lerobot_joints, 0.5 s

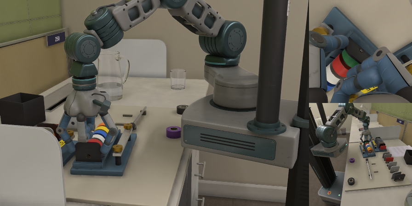R joints 54 -119 49 75 1 56 41, 365 300 85, 1 0 -100, 92 40 1, 65, tips 0 -42 157, -17 0 123, 0 43 158, 22 0 94. Torso joints 569. Base. Camera -241 1024 480, 47 -84 -29, -87 -48 -1
{"j1.pos": 53.7, "j2.pos": -118.5, "j3.pos": 48.9, "j4.pos": 74.9, "j5.pos": 0.6, "j6.pos": 56.0, "j7.pos": 40.7, "grip.pos": 41, "thumb_x.pos": 0.0, "thumb_y.pos": -41.7, "thumb_z.pos": 157.3, "index_x.pos": -17.4, "index_y.pos": 0.0, "index_z.pos": 122.6, "middle_x.pos": 0.0, "middle_y.pos": 42.7, "middle_z.pos": 157.8, "ring_x.pos": 22.5, "ring_y.pos": 0.0, "ring_z.pos": 94.4, "t1.pos": 568.9, "forward.pos": 0.0, "left.pos": 0.0, "turn_left.pos": 0.0}

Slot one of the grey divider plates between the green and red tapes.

{"j1.pos": 53.7, "j2.pos": -118.5, "j3.pos": 48.9, "j4.pos": 74.9, "j5.pos": 0.6, "j6.pos": 55.9, "j7.pos": 40.7, "grip.pos": 53, "thumb_x.pos": 0.0, "thumb_y.pos": -51.5, "thumb_z.pos": 157.6, "index_x.pos": -24.6, "index_y.pos": 0.0, "index_z.pos": 110.4, "middle_x.pos": 0.0, "middle_y.pos": 50.8, "middle_z.pos": 157.8, "ring_x.pos": 23.2, "ring_y.pos": 0.0, "ring_z.pos": 98.4, "t1.pos": 568.9, "forward.pos": 0.0, "left.pos": 0.0, "turn_left.pos": 0.0}
